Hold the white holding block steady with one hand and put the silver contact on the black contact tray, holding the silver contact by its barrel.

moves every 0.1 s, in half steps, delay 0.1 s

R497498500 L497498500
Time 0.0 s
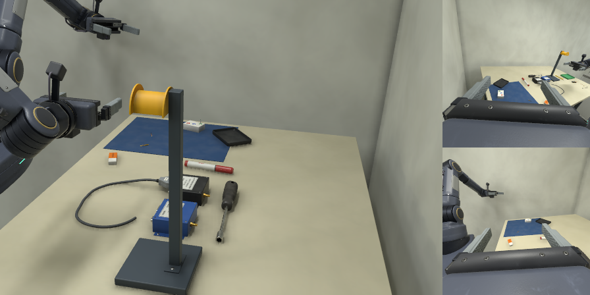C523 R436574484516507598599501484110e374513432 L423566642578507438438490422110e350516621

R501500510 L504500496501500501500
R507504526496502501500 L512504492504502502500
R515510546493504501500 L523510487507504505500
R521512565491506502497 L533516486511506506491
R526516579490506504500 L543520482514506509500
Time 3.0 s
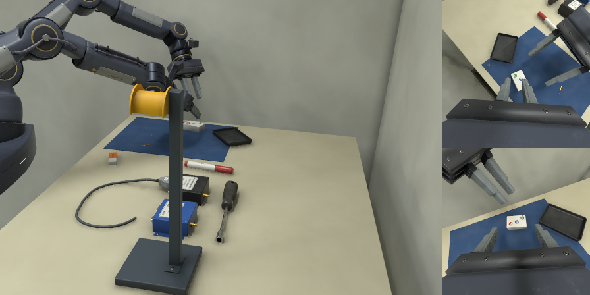C523 R478622604535565567588501453080e396551522 L484615619533579448416500446024e396537622

R505520514 L503512492
hold
hold
hold
hold
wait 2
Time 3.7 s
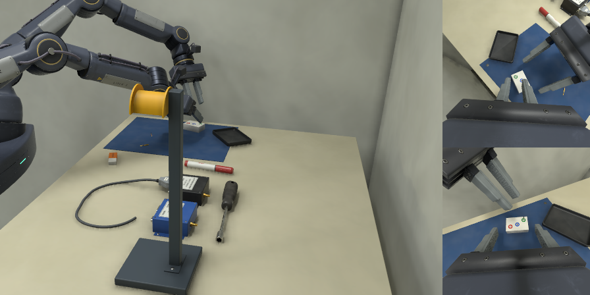C523 R479625607536566566588500453080e397561525 L485617618533580449416500446024e398539621

R497496494 L497494497
L496494496
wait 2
R496498498
R496500498 L499500499500500500493
R500512503 L500510494e504514507
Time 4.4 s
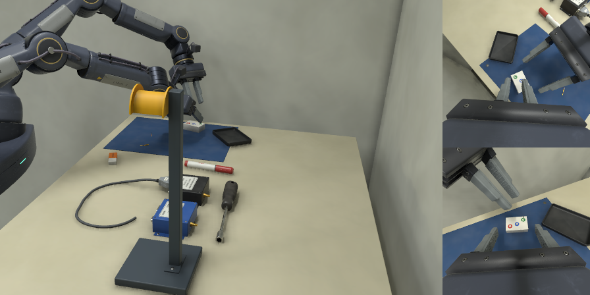C523 R479625607536566566588500453080e397560525 L484617618533580449416500446024e398538621

R505528509500502500493 L503522489500500500488
R509538513 L506530486
R508538515500500500489 L508530485
R507530510 L505524488
R502520509 L503516492
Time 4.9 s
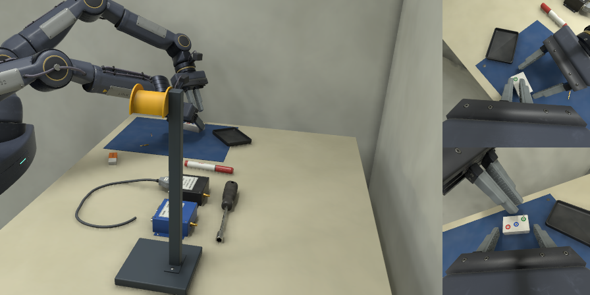C523 R481633610536566566588500452069e399571526 L486624615533580449416500446012e400542622

hold
R496502498
L499498499
R497498497501500499484
R497496497 L499498499501500501500
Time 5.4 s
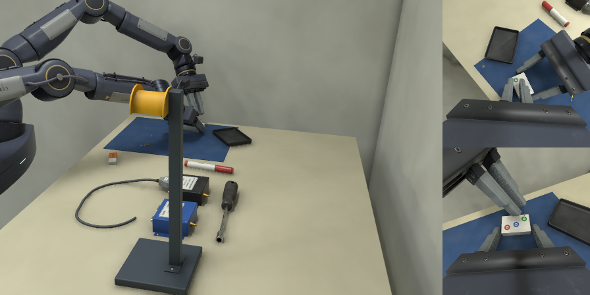C523 R482636611536566566588500452069e400576526 L487626615533580449416500446012e401543622

hold
hold
hold
hold
hold
R497498497500500500490
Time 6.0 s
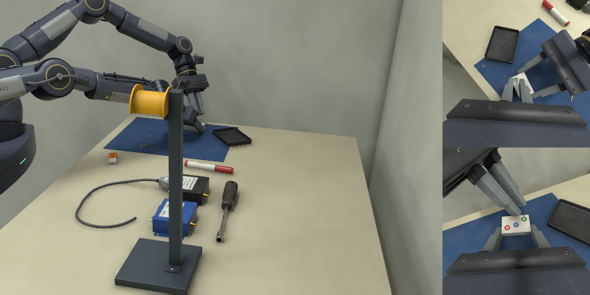C523 R482635611536565566588500452059e400576526 L487625615532580450416500446012e401543622

hold
hold
hold
hold
R494498497
hold
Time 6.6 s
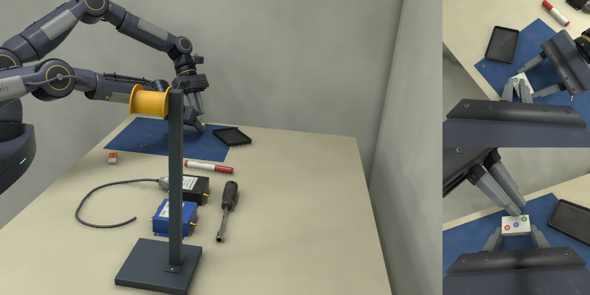C523 R482635611536565566588500452059e400576526 L487625615532580450416500446012e401543622

hold
hold
L499510493
L501520489
L502524487500500497500
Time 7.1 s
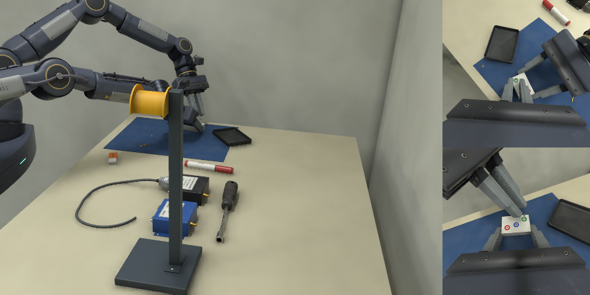C523 R482635611536565566588500452059e400576526 L487627614532580449416499446012e401543622

L500518492
L499510496
hold
L499498499
L499498499500500500488
hold
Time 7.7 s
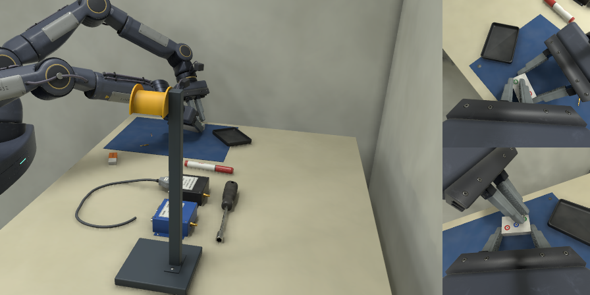C523 R482635611536565566588500452059e400576526 L488631613533580450416501446012e402545622

hold
hold
hold
hold
hold
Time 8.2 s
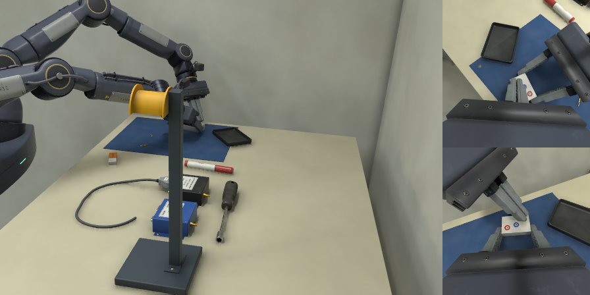C523 R482635611536565566588500452059e400576526 L488631613533580449416500446002e402545622

hold
L497492497
L497488497
L497482497
L497480497
L497474497
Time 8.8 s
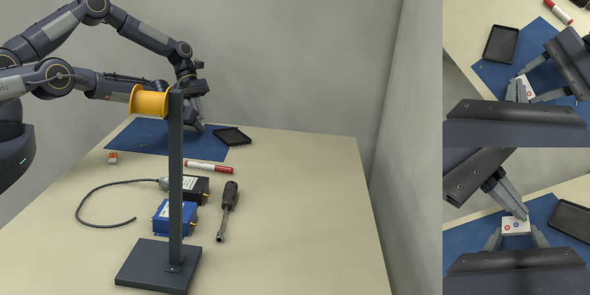C523 R482635611536565566588500452059e400576526 L488629613533580450416501446002e402544622

L497472500
L497480500
hold
hold
L508496509509502498500
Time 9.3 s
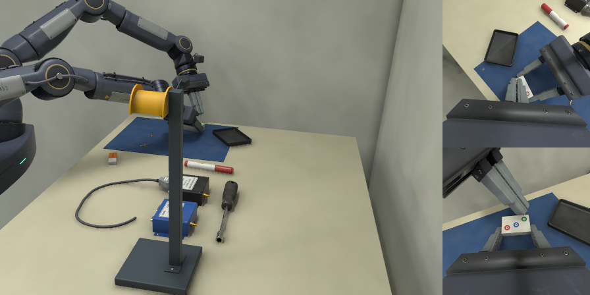C523 R482635611536565566588500452059e400576526 L488624613533580449416500446002e401542621

L519492521519506494500
L528490528527510492500
L537488532534514490500
L542490529536514492500
L547490522536514492500
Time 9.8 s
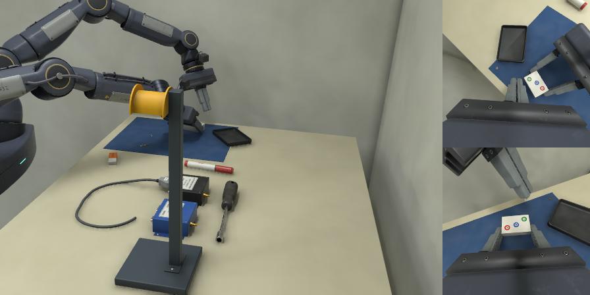C523 R482635611536565566588500452059e400576526 L495623620534587465412516455002e404542618

L549492510537516493500
L548496500539516495500
L546498485537516496500
L541500477537516499500
L533502468537518499500
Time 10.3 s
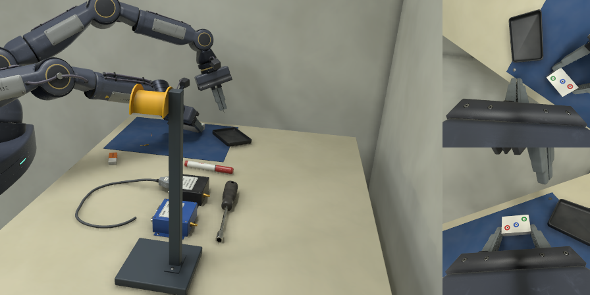C523 R482635611536565566588500452059e400576526 L508622620535593489408531476002e413544608

L527506462538518501500
L521508460537516502500
L516508458537516505500
L511506461537516505500
L506508459535516506500
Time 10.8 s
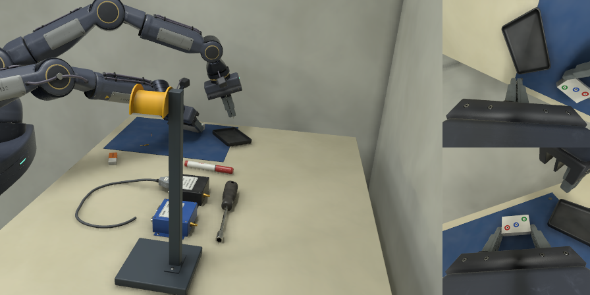C523 R482635611536565566588500452059e400576526 L514625611532593515405533502002e421544592

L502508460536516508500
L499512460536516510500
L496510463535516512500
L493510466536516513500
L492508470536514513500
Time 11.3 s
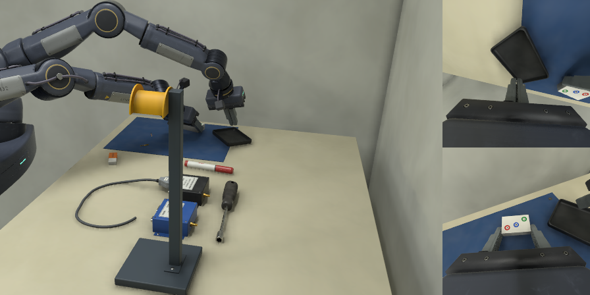C523 R482635611536565566588500452059e400576526 L515628601529587540405520525002e425546575

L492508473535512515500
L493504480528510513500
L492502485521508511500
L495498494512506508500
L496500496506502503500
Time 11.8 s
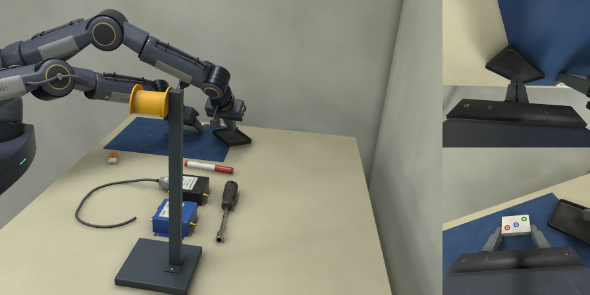C523 R482635611536565566588500452059e400576526 L514630596524578558407501537002e427551562

hold
hold
L499510499507500496500e503512494
L497520497513500494500e507520483
L496524496515500492500
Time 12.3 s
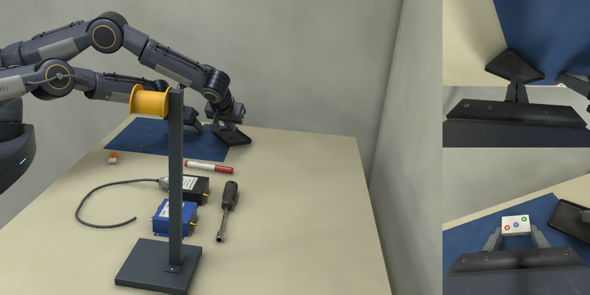C523 R482635611536565566588500452059e400576526 L514631596525575561407500538002e428552561

L497518497513500494500
hold
hold
hold
hold
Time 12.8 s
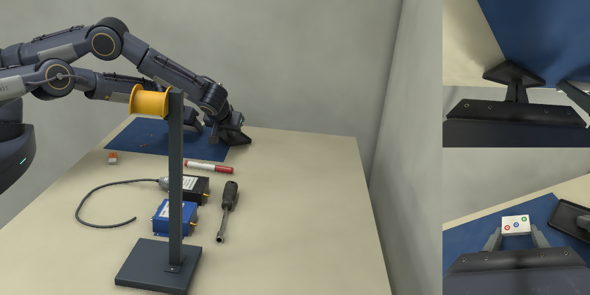C523 R482635611536565566588500452059e400576526 L514635596527570566407500537002e429555557

L496498498500500500515
hold
L499498499
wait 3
R496498496500500500520
hold
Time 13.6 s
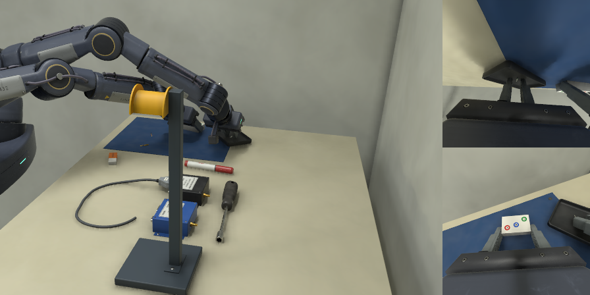C523 R482635611536565566588500452059e400576526 L514635596527570566407500537017e429556557

hold
hold
hold
hold
R497496497 L496494498
R493486490 L496482496
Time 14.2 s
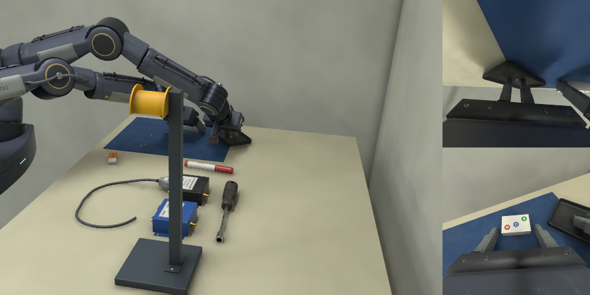C523 R481636611536566566588500452079e400575526 L514635596527570566407500537017e429556557

R488472481 L492466491500500500503
R481448466 L484444482
R473432455e478392488 L476424473500500500510
R467424449e474390480 L469414469
R469428450e476404473 L466418468500500500507
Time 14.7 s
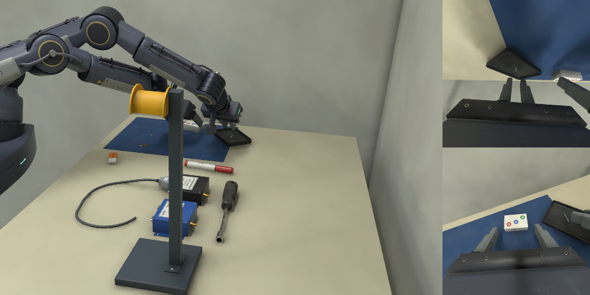C523 R479626605536565567588500452079e397558525 L511624593527570566407501538024e425547555

R477442459 L472438474
R483456469 L478454479
R490476482 L486474488
hold
hold
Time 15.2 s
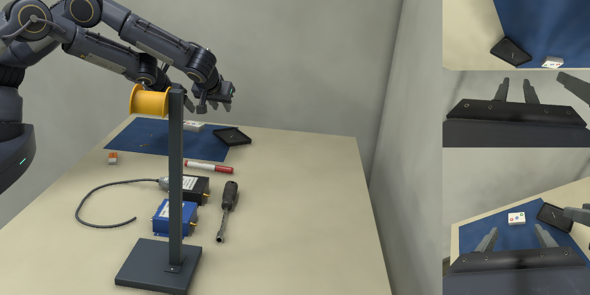C523 R473614596536565567588500452079e392540519 L505610587527570566407501538031e418535553

hold
hold
hold
hold
hold
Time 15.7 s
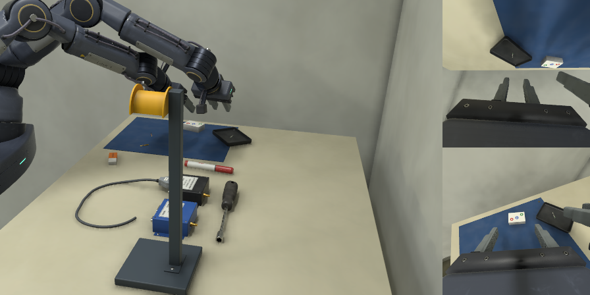C523 R473613596536565566588500452079e392540519 L505610587527570566407500538031e418535553

hold
hold
hold
hold
hold
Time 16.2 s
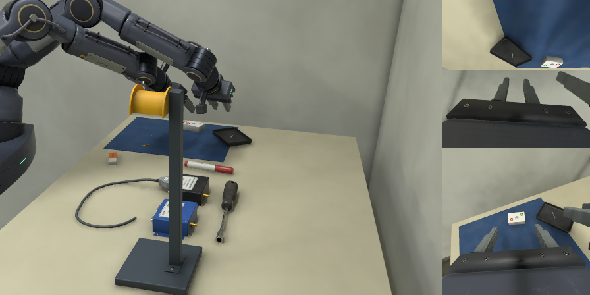C523 R473613596536566566588500452079e392540519 L505610587527570566407500538031e418535553

done
